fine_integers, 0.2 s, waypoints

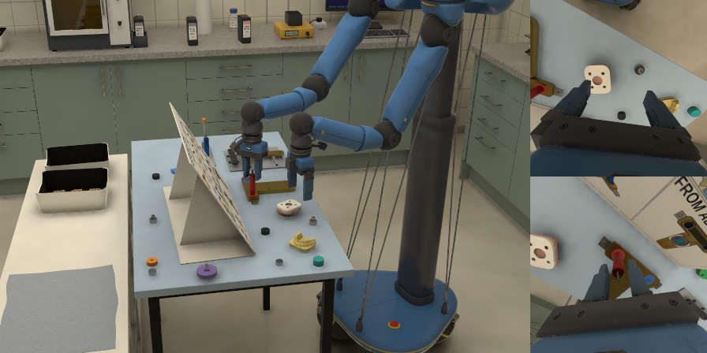R 623 -8 89, 0 0 -100, 59 -81 0, 34. L 550 195 107, 0 0 -100, 0 100 0, 94. Base. Camera 1485 1910 1065, -39 -82 -42, -90 43 0
62333,-753,8865,29830,9768,-46,3403,54977,19516,10664,0,-31409,1,9400,0,0,0

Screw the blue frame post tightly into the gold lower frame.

62328,-1285,11827,29834,9755,-72,3403,54965,19506,10670,0,-31414,-1,9400,5,-3,7
